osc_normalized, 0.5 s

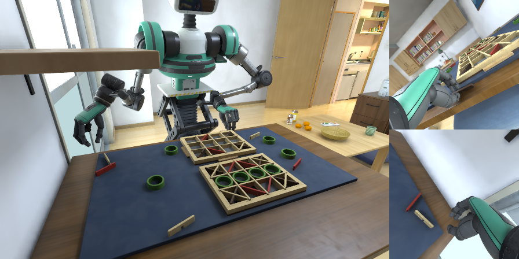R 311 -505 75, 3 -7 -100, 38 -92 8, 19, tips 15 30 124, 24 64 125, 6 64 126, -10 40 66, -21 40 59. L 337 73 19, 55 -4 -83, -83 4 -55, 6, tips 15 -37 124, 24 -58 126, 6 -58 125, -10 -41 65, -21 -39 59. Base. Camera 1019 -441 384, -83 40 -40, 44 90 -1

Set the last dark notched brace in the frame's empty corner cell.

[0.000, 0.000, 0.000, 0.000, 0.000, 0.000, 0.60, 0.000, 0.000, 0.000, 0.000, 0.000, 0.000, 0.000, 0.000, 0.000, 0.000, 0.000, 0.000, 0.000, 0.000, 0.000, 0.000, 0.000, 0.000, 0.000, 0.000, 0.000, 1.00, 0.003, -0.022, -0.004, 0.000, 0.032, 0.000, 0.000, 0.032, 0.000, 0.000, 0.000, 0.000, 0.000, 0.000, 0.000, 0.000, 0.000, 0.000]
